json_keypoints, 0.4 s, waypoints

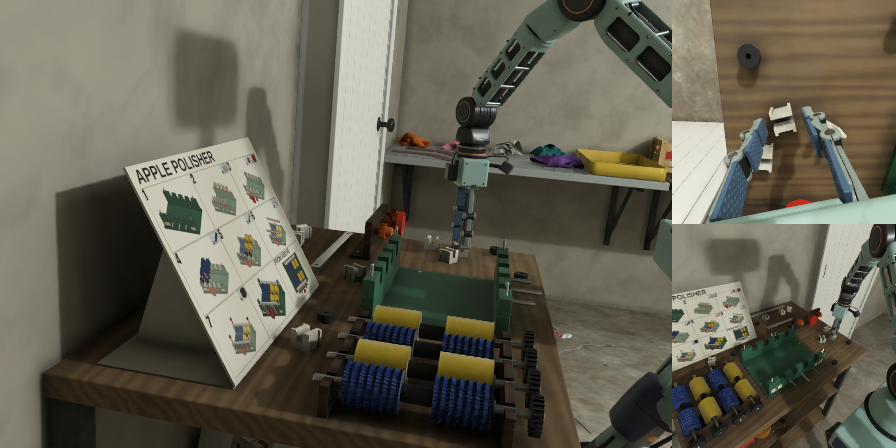R 451 -322 45, 0 0 -100, -30 96 0, 50. Base. Camera 422 1154 400, 21 -95 -23, -97 -23 7
{"arm": {"points": [450.8, -321.8, 165.1, 461.0, -355.3, 45.1, 440.1, -288.1, 45.2]}, "base": [0.0, 0.0, 0.000]}

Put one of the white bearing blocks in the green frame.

{"arm": {"points": [451.1, -322.9, 151.1, 461.4, -356.6, 31.1, 440.6, -289.4, 31.1]}}
